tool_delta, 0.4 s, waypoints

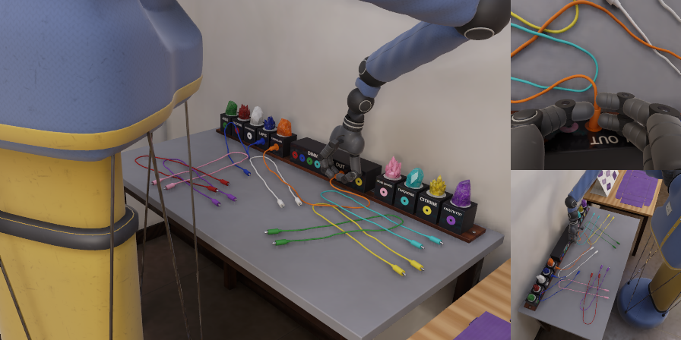R 265 682 1486, -17 98 12, -69 -21 69, 2, tips 0 -14 158, 15 9 160, -15 13 161. Base. Camera 723, 1 41 91, 100 -2 0

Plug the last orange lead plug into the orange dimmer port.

R496500499500500500515t500492501i500511500m500507499 B500500500
